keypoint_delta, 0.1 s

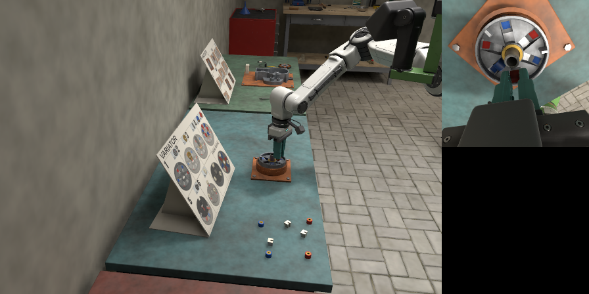R 225 721 1349, 1 100 0, 61 -1 80, 13. Base. Camera 799, 0 46 89, 100 -1 0

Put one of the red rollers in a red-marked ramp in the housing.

R500505500507500510492501490 B500500500
